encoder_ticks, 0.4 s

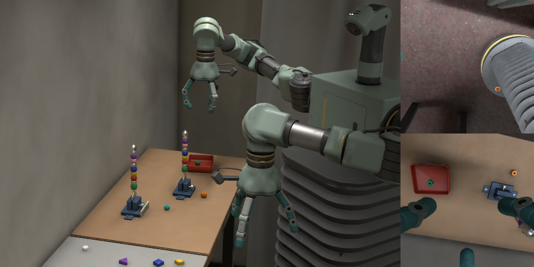R joints 76 102 -47 124 -130 147 120, 236 -491 261, 0 0 -100, 89 46 0, 75, tips 0 -46 147, 39 23 146, -40 23 147. L joints 103 36 -93 101 -116 113 -63, 495 170 202, 0 0 -100, 0 -100 0, 142, tips 0 82 147, 71 -41 147, -71 -41 147. Torso joints 328. Base. Camera 1225 1135 844, -49 -81 -34, -86 51 2
2917,3208,1509,3456,574,3717,3414,75,0,-46,147,39,23,146,-40,23,147,3221,2460,989,3192,728,3336,1333,142,0,82,147,71,-41,147,-71,-41,147,328,0,0,2048

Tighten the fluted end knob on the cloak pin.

done
